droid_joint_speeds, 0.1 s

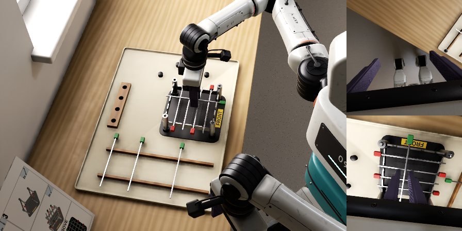R joints 82 108 -76 123 -85 94 54, 268 -479 64, 0 0 -100, 61 79 0, 20. L joints 128 11 -100 76 -53 97 -116, 441 24 263, 0 0 -100, 0 -100 0, 128. Torso joints 260. Camera 704 362 1260, -24 -55 -80, -90 44 -4

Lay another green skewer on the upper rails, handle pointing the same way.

[0.03, -0.01, 0.09, -0.01, 0.05, 0.10, 0.00, 0.85, 0.00, 0.00, 0.00, 0.00, 0.00, 0.00, 0.00, 0.00, 0.000]
